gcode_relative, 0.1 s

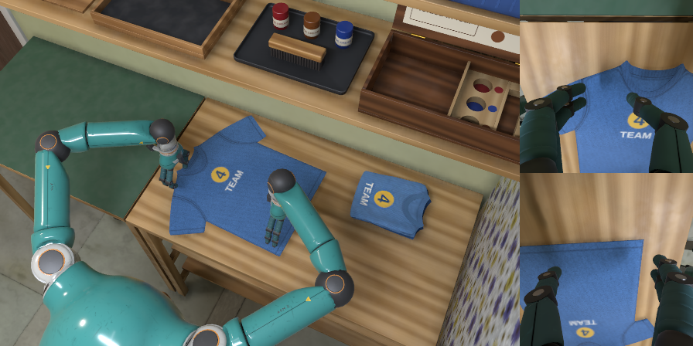R 539 -184 78, 0 1 -100, -100 1 0, 126, tips 0 -75 146, 12 74 147, -12 74 147. L 539 193 70, -1 0 -100, 100 0 -1, 58, tips 0 38 145, 12 -37 147, -12 -37 147. Base. Camera -51 -535 1506, 42 30 -86, 48 -88 -7

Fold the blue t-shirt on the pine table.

T1 G91 G1 X1.9 Y0.3 Z0.8 A-0.5 B-0.6 C0.1 S126.1
